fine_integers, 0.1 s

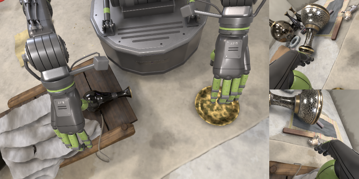R 528 -190 337, 0 0 -100, 100 0 0, 96, tips 15 -12 123, 21 106 124, 4 106 125, -13 107 122, -28 104 102. L 428 166 335, 7 5 -100, -99 15 -6, 96, tips 15 12 123, 21 -106 124, 4 -106 125, -13 -107 122, -28 -104 102. Camera 625 -5 800, -38 -11 -92, 3 99 -13
52754,-19035,33738,22220,22206,-4,9600,1495,-1202,12307,2112,10563,12425,395,10632,12533,-1254,10667,12163,-2815,10435,10223,42757,16608,33480,-19955,23130,-160,9600,1502,1197,12309,2111,-10565,12424,400,-10619,12530,-1257,-10691,12154,-2817,-10436,10223

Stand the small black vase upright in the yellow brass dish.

52762,-21698,33687,22217,22209,-5,9600,1492,-1200,12307,2112,10562,12425,393,10631,12533,-1256,10666,12164,-2816,10434,10224,41940,14099,33257,-17820,23866,-423,9600,1502,1197,12309,2112,-10565,12424,400,-10618,12530,-1257,-10691,12154,-2817,-10435,10223
